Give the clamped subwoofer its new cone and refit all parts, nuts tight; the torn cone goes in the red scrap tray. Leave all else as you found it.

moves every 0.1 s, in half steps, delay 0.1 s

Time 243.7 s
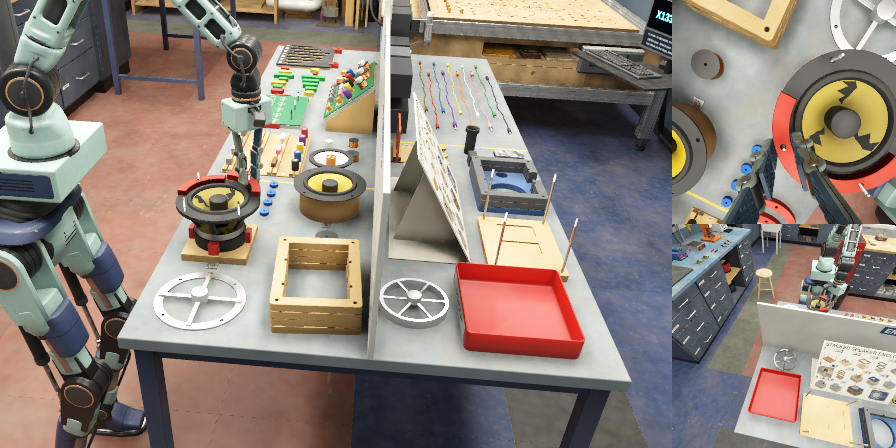C532 R456666572500600500424500435021e388540576

R493444514500496500500
R481464535500488500500
R466484562500478500500
R454494592500470500500
R446498603500466500500
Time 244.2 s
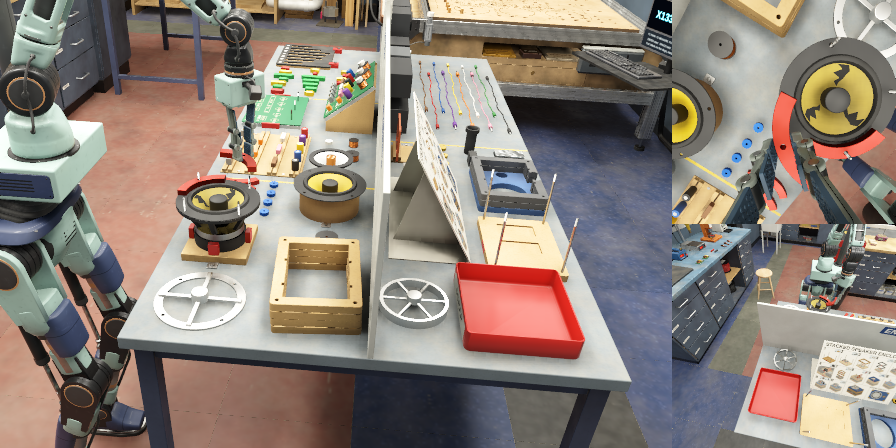C532 R451656582500600500433500426021e379535577

R446500602500466502500
R452518590500466502500
R464548573500468502500
R475582554502468502500
R483610536502464500500
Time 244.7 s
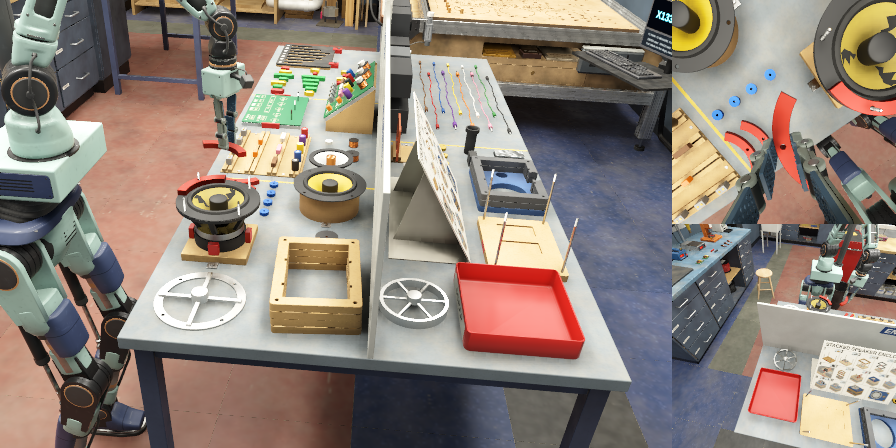C532 R438663606500600499459499409021e374534583

R490622522502462498500
R494626511500462500500
R499614504500470500500
R500590502502482500500
R502560500502492498500
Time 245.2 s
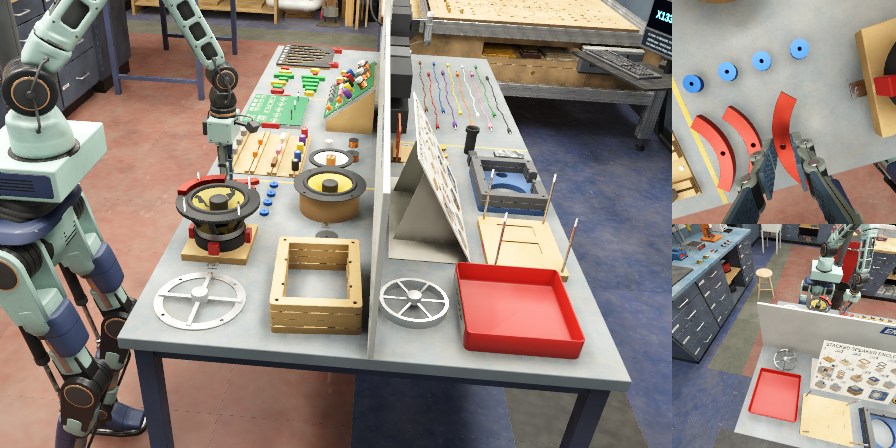C532 R436695611499600500490500400021e394547591

R502538498
R500520498
hold
hold
R500502500500500500513
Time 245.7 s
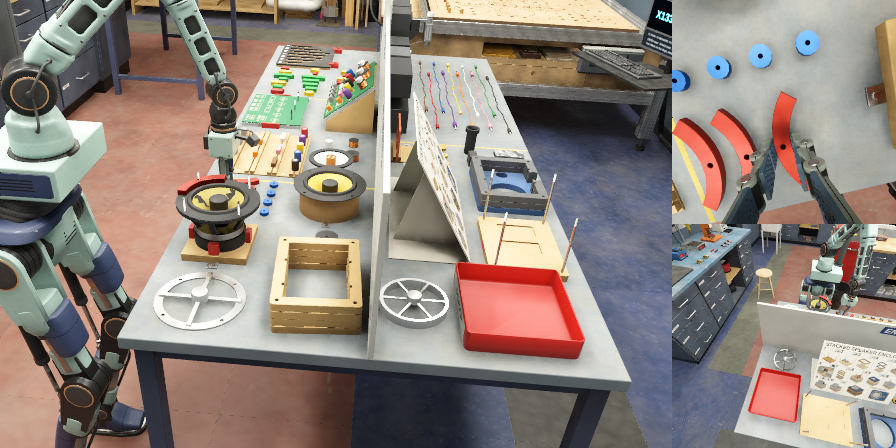C532 R436702611500600500492500400021e400553593

hold
hold
hold
R500500498
hold
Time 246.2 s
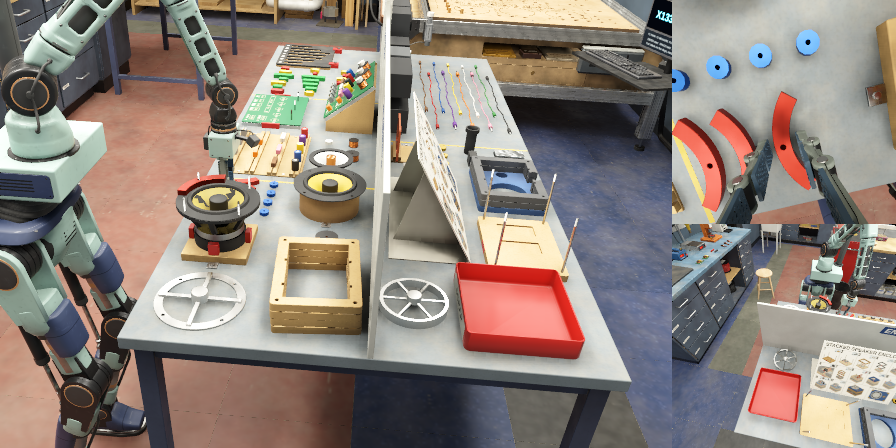C532 R436703611500600500492500400034e400553594

R500492500
R500474500500498500500
R498448500500490500500
R497420497500478500500
R496396491498466500500
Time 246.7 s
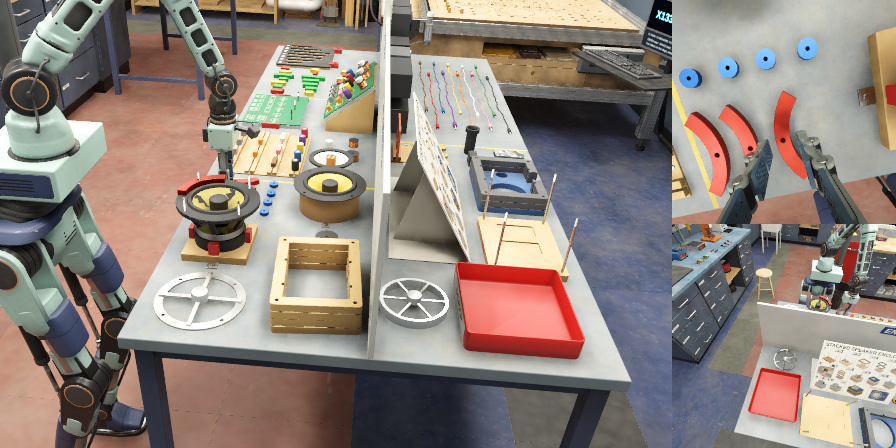C532 R436694610500600500498500400034e396549592

R494382483498460500500
R489380470500458500500
R485390450500458500500
R479416431498458502500
R473450410498460502500
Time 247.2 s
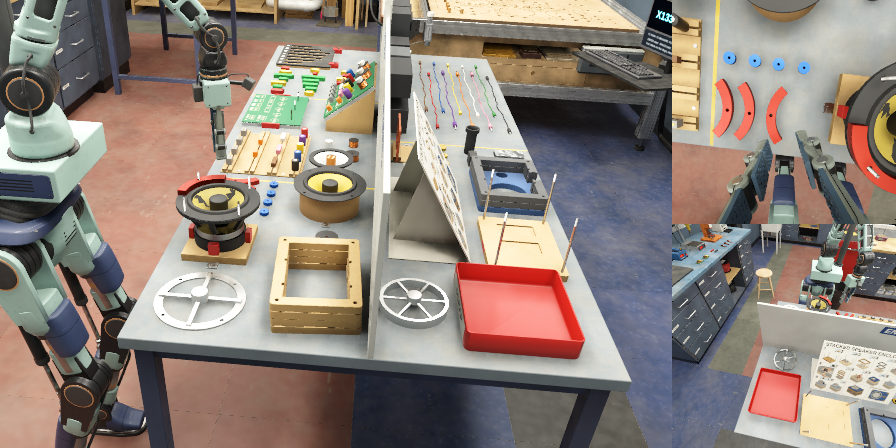C532 R434664602501600500535500406034e375534578

R470482400498462502500
R472496398498464500500
R478502415498472500500
R484506442500480500500
R491506467498488502500
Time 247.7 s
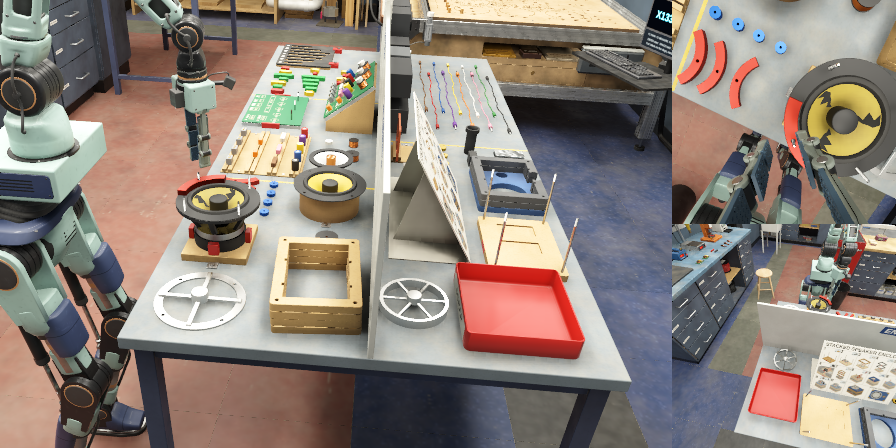C532 R426660577501600501562500422034e361529570

R497504486
R500502498498498500500
hold
hold
R502510502
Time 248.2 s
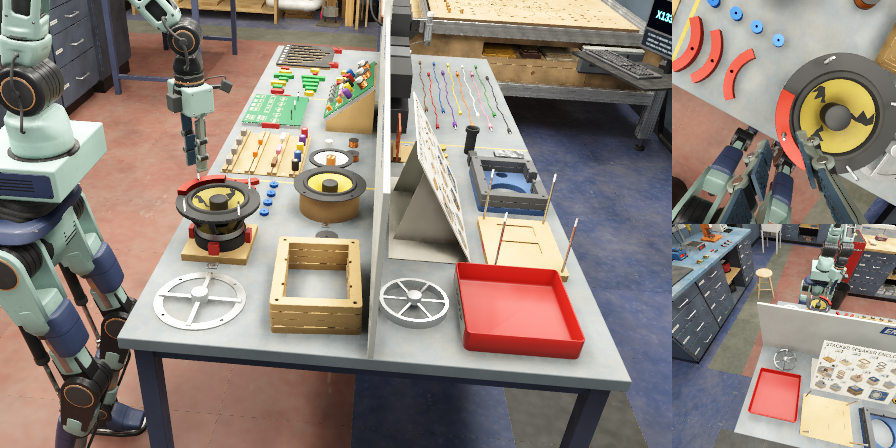C532 R425660574500600500566500424034e361529570

R504522501500502500500
R502530502
R500534500
R500532500
R502526500
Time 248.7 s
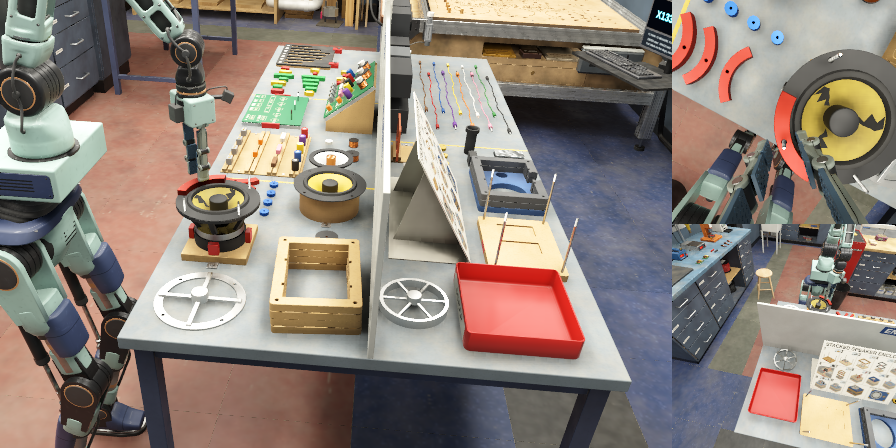C532 R426667574500600500565500424034e366531569

R500514500
hold
hold
hold
R500500500500500500481
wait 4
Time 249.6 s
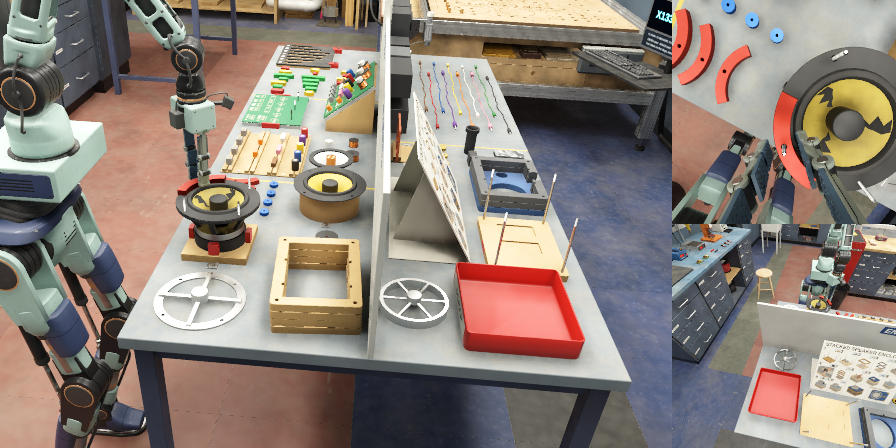C532 R426670574500600500565500424034e369532569

hold
hold
hold
hold
R500500500500500500492
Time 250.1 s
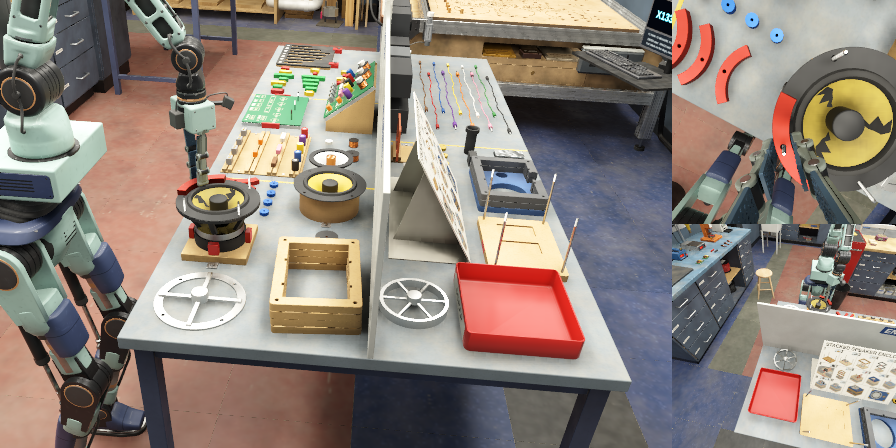C532 R426670574500600500565500424021e369532569

R500496500
R500480500
R500462500
R500446500
R501438504
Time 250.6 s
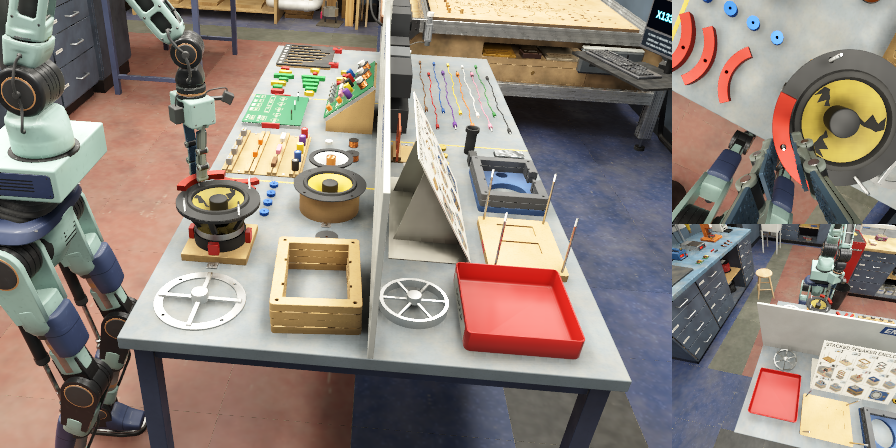C532 R426666574500600500565500424021e366530569

R509452523500508500500
R518476547500520502500
R528490572500528502500
R531496586500532500500
R527502578502530498500
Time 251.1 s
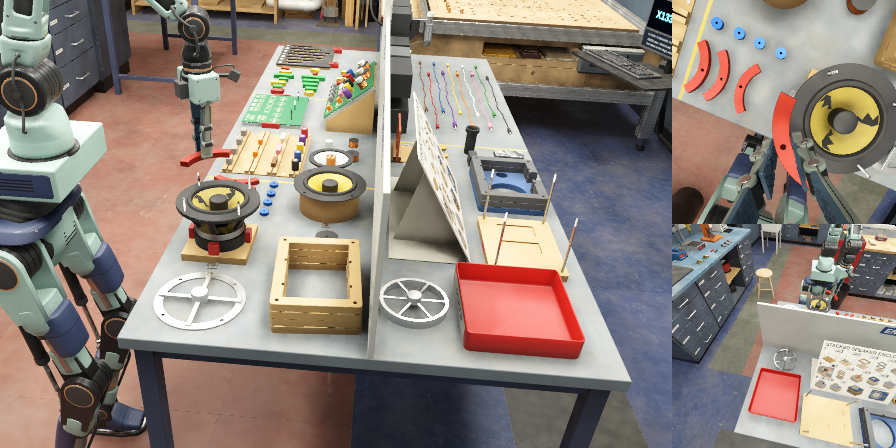C532 R429656581500600500557500418021e362529571

R520514557502526500500
R513542534502526500500
R510572518502530500500
R506600511502536500500
R503616505500542500500
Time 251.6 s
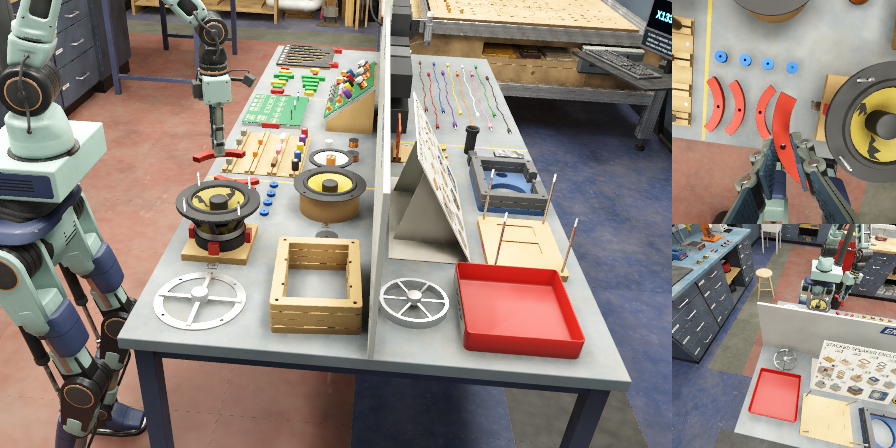C532 R434662597500600500533500405021e374533576

R503620503500544498500
R502612502500540498500
R500594500502528498500
R500570500502512498500
R500544498500504500500
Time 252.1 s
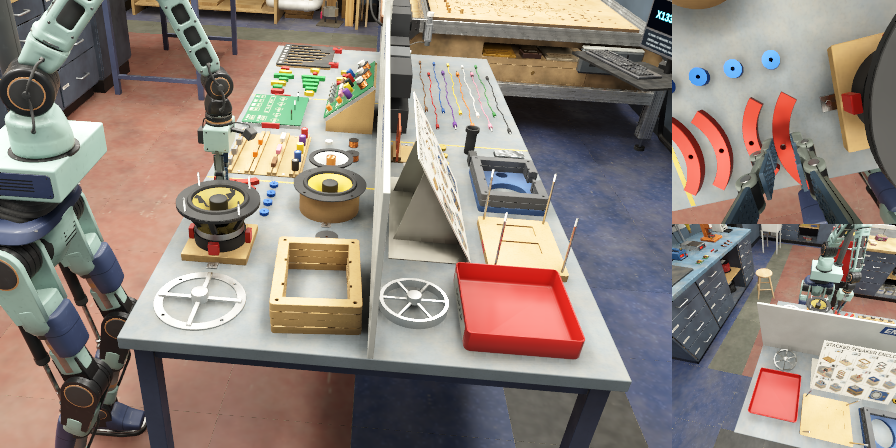C532 R435695599500600500494500400021e396547584

R500524498
R500510500
hold
R500500500
hold
